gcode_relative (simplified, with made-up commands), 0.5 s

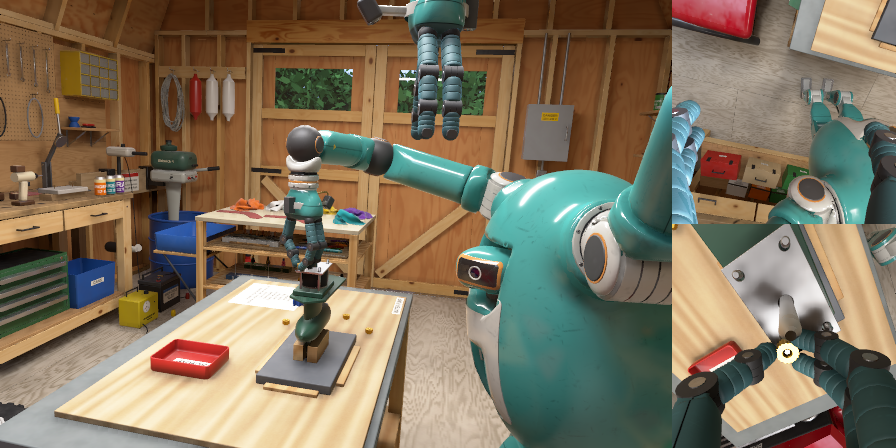R 478 -94 239, -1 1 -100, -78 62 1, 10, tips 0 -14 145, 12 13 147, -12 14 147. L 305 317 505, 0 0 -100, 0 -100 0, 126, tips 0 75 145, 12 -74 147, -12 -74 147. Base. Camera 384 862 485, 3 -98 -17, -100 -4 5

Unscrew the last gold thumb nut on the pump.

T1 G91 G1 X-3.8 Y7.2 Z0.8 A-0.2 B0.2 C-24.0 S47.1
T1 M100 (thumb) 0.0 -22.5 -0.2
T1 M100 (index) 0.0 15.7 0.0
T1 M100 (middle) 0.0 16.1 0.1
